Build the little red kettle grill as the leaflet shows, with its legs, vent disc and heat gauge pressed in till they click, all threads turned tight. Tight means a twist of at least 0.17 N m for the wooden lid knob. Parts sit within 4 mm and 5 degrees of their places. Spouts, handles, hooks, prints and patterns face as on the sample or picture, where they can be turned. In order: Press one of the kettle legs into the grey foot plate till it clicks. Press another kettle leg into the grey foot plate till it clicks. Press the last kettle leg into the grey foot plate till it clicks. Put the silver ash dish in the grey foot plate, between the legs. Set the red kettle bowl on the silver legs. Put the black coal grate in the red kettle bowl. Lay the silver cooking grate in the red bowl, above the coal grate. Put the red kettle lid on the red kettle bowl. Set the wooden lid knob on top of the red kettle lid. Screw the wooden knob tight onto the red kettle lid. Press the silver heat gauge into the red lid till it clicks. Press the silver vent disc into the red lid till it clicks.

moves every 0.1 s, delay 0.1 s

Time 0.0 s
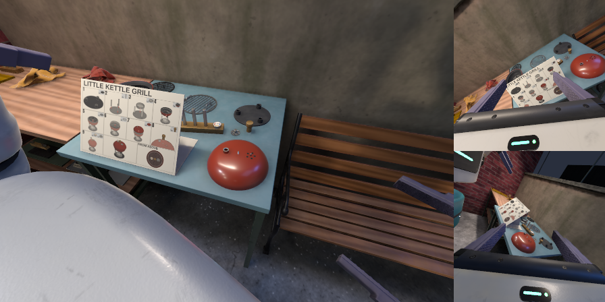C545 R549560282437507577570463561128e572609182 L414520339522550584582537457128e471466288 E537545

hold
B501500502
B502500508
B503500517
B505500526
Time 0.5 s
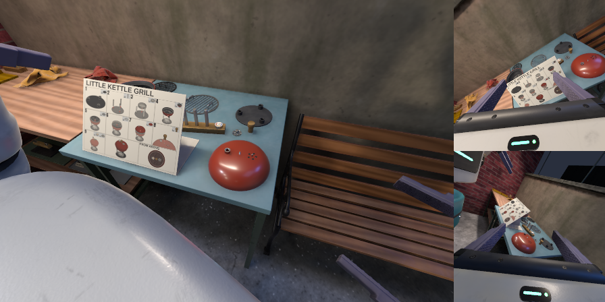C545 R549560282437507577570463561128e572609182 L414520339522550584582537457128e471466288 E537545

L499500500 B508500534
R500500501 B510500541
L500500500 B511501549
B512501555
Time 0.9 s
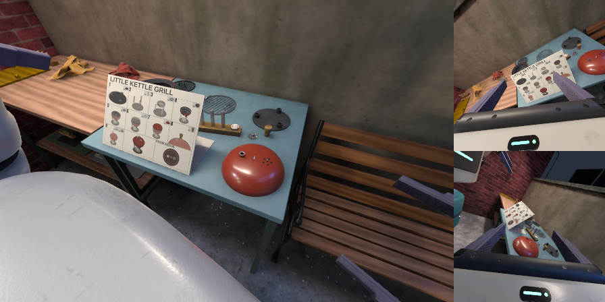C545 R549560283437507577570463561128e572609182 L413520339522550584582537457128e470466288 E537545

R499500500 B513501561
B514501566
L499501500 B515501571
L499501500 B516501574
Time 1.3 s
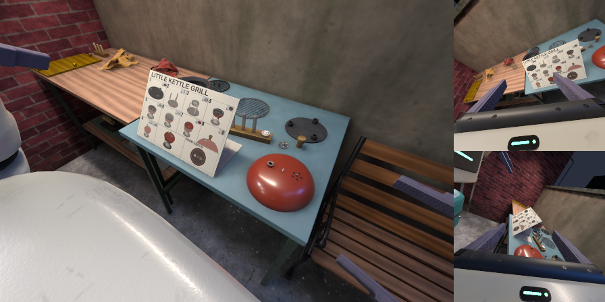C545 R549560283437507577570463561128e572609182 L413520339522550584582537457128e470466288 E537545

B517501577
B518501579
L500500500 B518501581
B517501581
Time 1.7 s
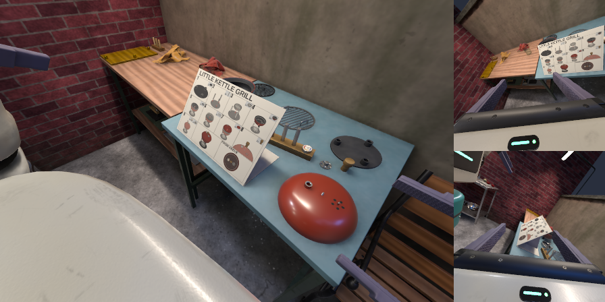C545 R549560283437507577570463561128e570609178 L413520339522550584582537457128e472466288 E537545

R499500500 B517502579
B517502577
B517501575
B516501572
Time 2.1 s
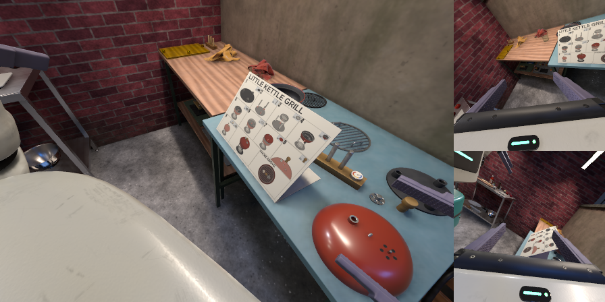C545 R549560283437507577570463561128e570609179 L413520339522550584582537457128e471466288 E537545

B514501568
B513501563
B512500557
B511500551
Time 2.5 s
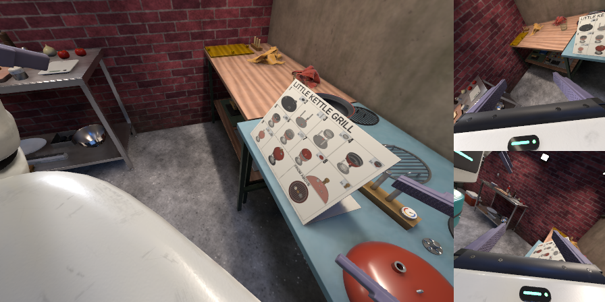C545 R549560283437507577570463561128e572609182 L413520339522550584582537457128e470466288 E537545

L501500500 B510500544
B508501536
R501500500 L501500501 B506501528
B504500520
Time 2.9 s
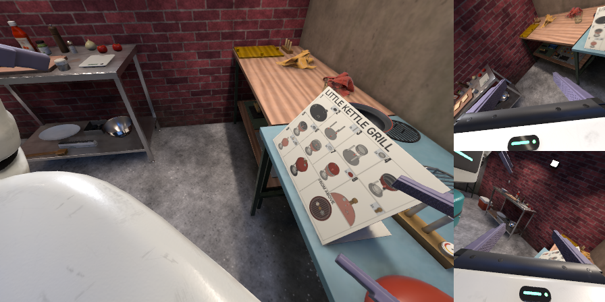C545 R549560283437507577570463561128e572609182 L413520339522550584582537457128e470466288 E537545

B503500512
R501500499 L501500500
R500500499
hold
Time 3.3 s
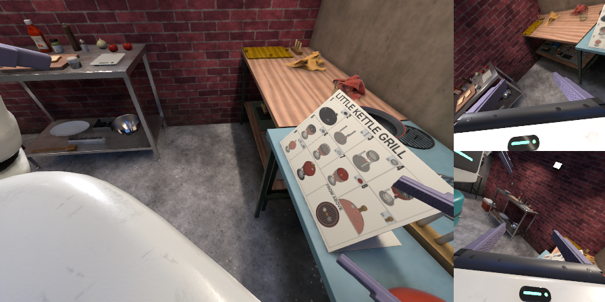C545 R549560282437507577570463561128e572609181 L414520339522550584582537457128e471466288 E537545

hold
hold
hold
E490498
E467494
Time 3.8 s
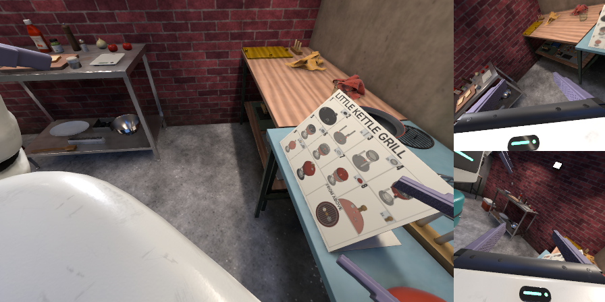C544 R549560283436507577570463561128e572609182 L413520338521550584583537457128e470466288 E537545

E435489
E402484
E377479
E362477
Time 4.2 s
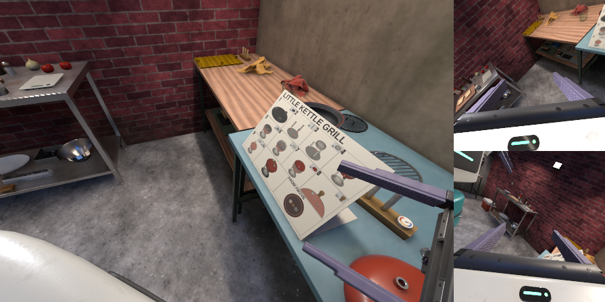C542 R533561294417507555549463579128e584610204 L386521308496550587591537483128e456467277 E520542

E359476
E368478
E389481
E420486
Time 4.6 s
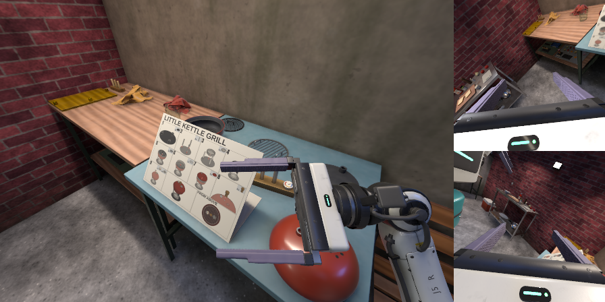C535 R489563300401507493491463592128e584612261 L364523222444550566583537542128e439469239 E482536

hold
hold
hold
hold
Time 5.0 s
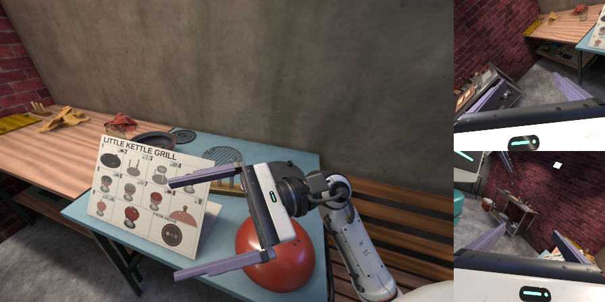C534 R479563297403507478477463590128e579612273 L367524201434550557575537555128e438469230 E473534

hold
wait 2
R510497506496502497460
R521493512491504495460
R529490516488506493460
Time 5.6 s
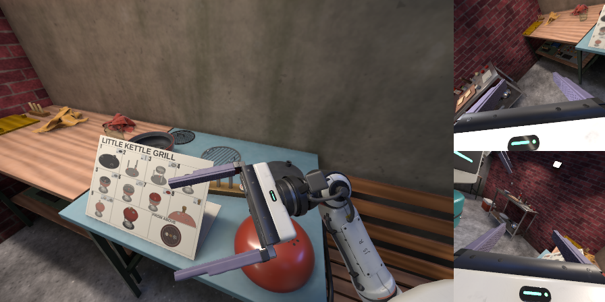C534 R482562299403509479477467592128e582611275 L368524201434550557575537555128e439469230 E473534

R532489518486507491500
R533490520486507491500
R533492522486507491500
R531493522486507490460
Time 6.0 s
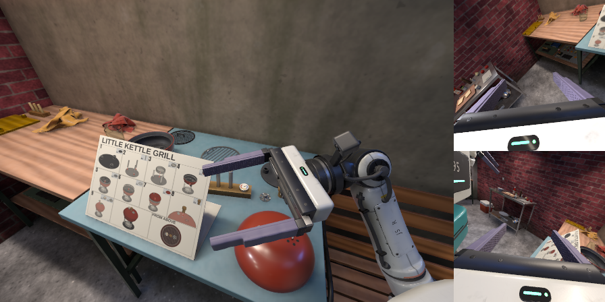C534 R496558307403518487485490598102e594603281 L368524201434550557575537555128e438469229 E473534

R530494523487508489460
R528497525488509489460
R527500526489509488478
R524502527490509488500
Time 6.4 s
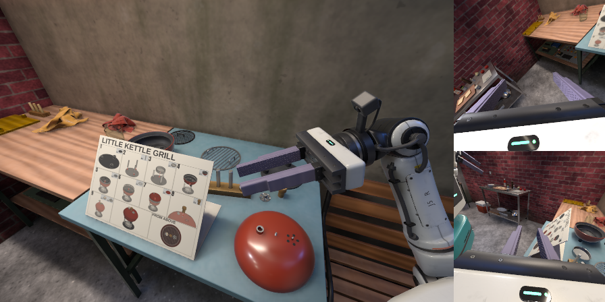C534 R508556316405531493496509599033e602595287 L368524201434550557575537555128e438469229 E473534

R522505528491510488500
R519508530491510487500e515473512
R515511531492511486500
R511516533495512486500
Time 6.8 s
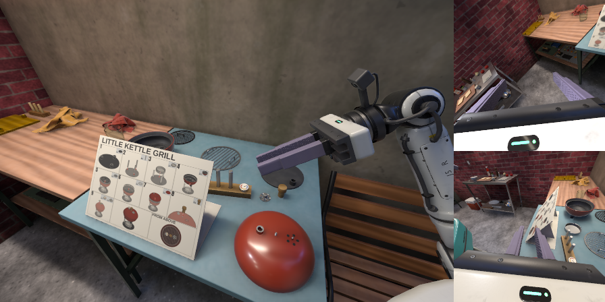C534 R518559331414550501516524596030e611579294 L368524201434550557575537555128e438469229 E473534

R507520534496512487500
R501522536498513487500
R497526537500514487500
R492530538501515489500
